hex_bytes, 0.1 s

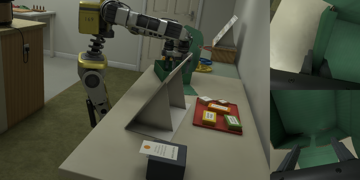R 320 454 1584, 1 100 0, 98 -1 19, 74. L 272 503 1847, 1 100 2, 14 1 -99, 12. Base. Camera 542, 4 36 93, 100 -10 0

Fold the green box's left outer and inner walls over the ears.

77179B76A7FE7F38C653C8077DB7F37F17FD803F97800800800
